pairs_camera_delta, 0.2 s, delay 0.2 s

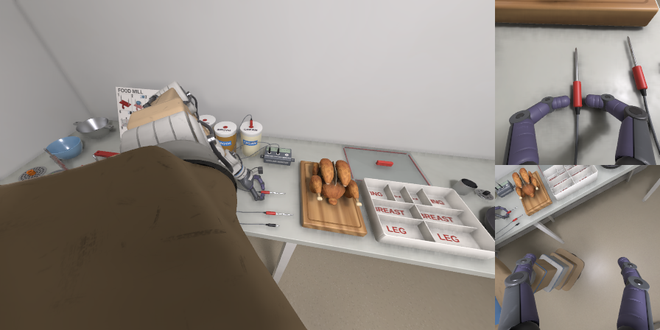R 365 338 -11, 19 25 95, 78 55 -30, 126, tips 0 -74 146, 0 74 147. L 73 121 789, 65 58 50, -8 70 -71, 21, tips 0 19 130, 0 -18 130. Base. Head 67 45. Camera 645, 0 -71 -70

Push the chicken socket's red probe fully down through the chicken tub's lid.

R: position x=+0 y=+0 z=+0 | L: position x=+0 y=+0 z=+0 rotation rx=+0.1 ry=-0.1 rz=+0.0 grip=-9 thumb thumb_x=+0 thumb_y=-4 thumb_z=+0 index index_x=+0 index_y=+5 index_z=+0 | base forward=+0 left=+0 turn_left=+0.0 | head pan=-0.1 tilt=+0.0
